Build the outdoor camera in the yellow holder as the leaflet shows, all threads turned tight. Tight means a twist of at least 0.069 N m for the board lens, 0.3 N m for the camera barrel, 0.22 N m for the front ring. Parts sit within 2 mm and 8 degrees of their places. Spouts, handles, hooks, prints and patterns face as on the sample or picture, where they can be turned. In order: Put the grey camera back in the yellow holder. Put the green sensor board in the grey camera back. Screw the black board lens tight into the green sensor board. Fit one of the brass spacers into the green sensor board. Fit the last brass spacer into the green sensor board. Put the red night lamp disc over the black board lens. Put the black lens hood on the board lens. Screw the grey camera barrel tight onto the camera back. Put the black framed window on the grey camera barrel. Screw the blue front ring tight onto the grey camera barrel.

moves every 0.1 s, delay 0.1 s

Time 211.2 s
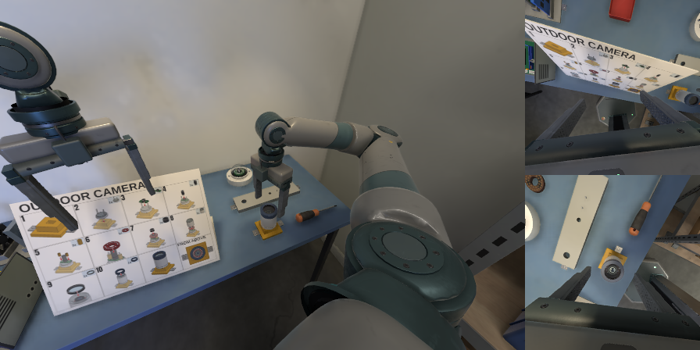C537 R506609352500600500565500424100e587562368 L422572314500600500572500570128e373517245

R500465498
R500474499
R500485499
hold
R500497498
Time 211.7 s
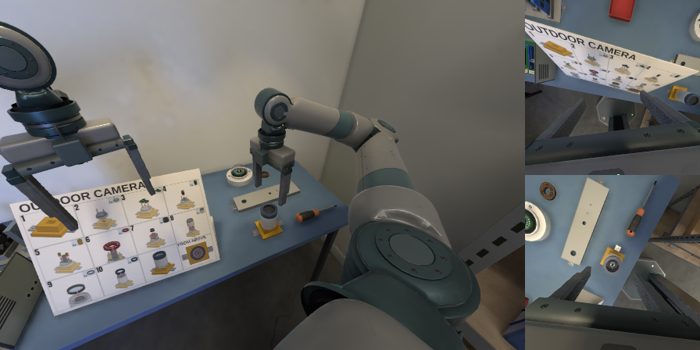C537 R506597352500600500566500424100e583558370 L422572314500600500572500570128e373517245

R500498498
hold
hold
hold
hold
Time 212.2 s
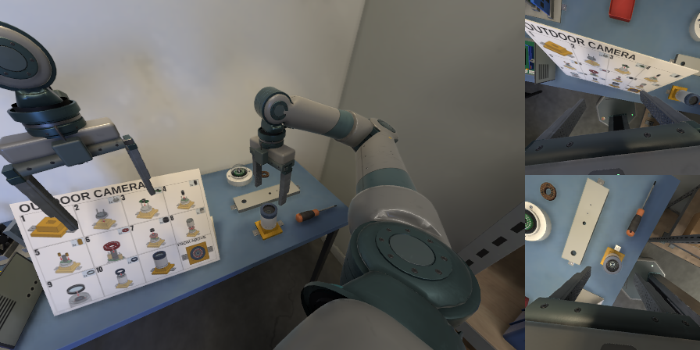C537 R506597352500600500566500425100e583558370 L422572314500600500572500570128e373517245

hold
hold
hold
hold
hold
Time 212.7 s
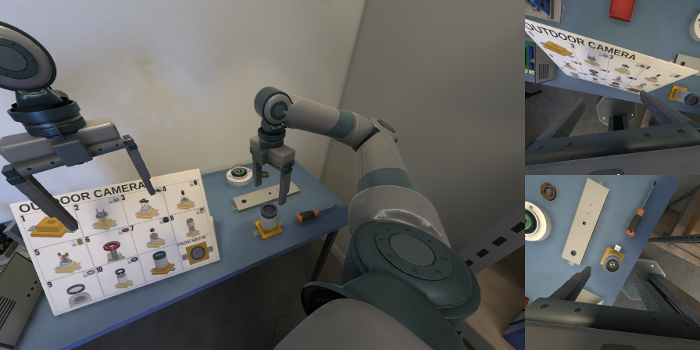C537 R506597352500600500566500425100e583558370 L422572314500600500572500570128e373517245

done
